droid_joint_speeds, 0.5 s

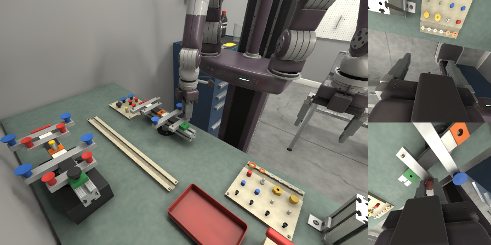R joints -24 24 34 99 -1 23 54, 388 -46 106, 1 0 -100, -49 -87 0, 21. L joints 35 6 25 113 0 36 -34, 320 371 218, 0 1 -100, 0 -100 -1, 94. Torso joints 739. Base. Camera 837 317 501, -61 -51 -61, -66 75 3

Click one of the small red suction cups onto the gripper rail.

[0.00, -0.01, 0.00, 0.01, 0.00, 0.00, 0.00, 0.61, 0.00, 0.00, 0.00, 0.00, 0.00, 0.00, 0.00, 0.00, 0.001, 0.000, 0.000, 0.000]
